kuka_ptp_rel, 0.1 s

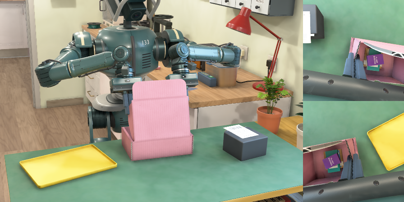R joints 84 31 -70 103 -117 96 62, 535 -105 162, 47 1 -88, 6 -100 1, 2. L joints 93 33 -81 103 -111 90 66, 534 108 165, 46 0 -89, -4 -100 -2, 2. Torso joints 363. Base. Camera 1960 -426 697, -91 26 -32, 27 96 2

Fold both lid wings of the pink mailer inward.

R: PTP_REL {A1 -1.39, A2 1.01, A3 -1.26, A4 4.37, A5 -5.16, A6 -0.89, A7 4.93}
R: GRIP(0.0)
L: PTP_REL {A1 -0.94, A2 0.62, A3 -1.34, A4 4.11, A5 -5.37, A6 -0.34, A7 5.36}
L: GRIP(0.0)
